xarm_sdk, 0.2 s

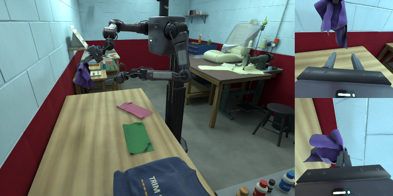R 671 -13 1216, 84 -21 -50, 49 -11 87, 3. L 529 12 1066, 85 -45 -28, -47 -88 0, 49. Base. Camera 771 1189 1463, -40 -82 -42, -90 44 0
right.set_servo_cartesian([670.5, -12.6, 1215.8, 119.9, 0.5, 76.5])
right.set_gripper_position(20)
left.set_servo_cartesian([529.0, 12.3, 1065.8, 179.9, -73.8, -28.0])
left.set_gripper_position(378)
base.move(0.0, 0.0, 0.0)

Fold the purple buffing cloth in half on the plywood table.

right.set_servo_cartesian([670.5, -12.7, 1215.8, 119.9, 0.4, 76.4])
right.set_gripper_position(3)
left.set_servo_cartesian([532.5, 7.4, 1063.6, 180.0, -73.8, -28.1])
left.set_gripper_position(278)
